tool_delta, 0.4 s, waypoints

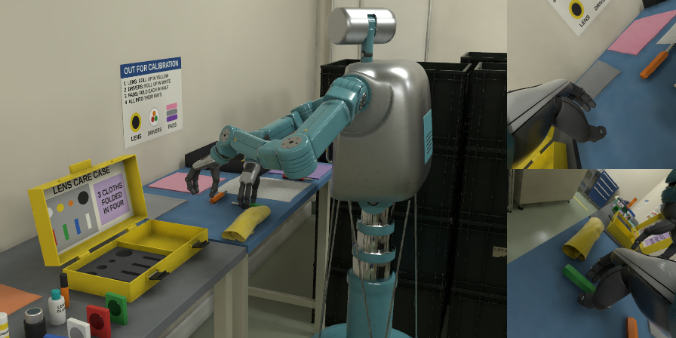R -8 623 1874, 0 100 0, -41 0 -91, 35, tips 15 23 124, 21 72 125, 4 73 125. L -152 549 1765, -7 100 4, 88 8 -48, 44, tips 15 -19 124, 21 -77 125, 4 -79 125. Base. Camera 1462, 0 26 97, 100 -1 0

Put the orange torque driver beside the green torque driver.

R500500502500500500501t500499500i500500500m500499500 L500494500500500500501t500502500i500501500m500502500 B500500500
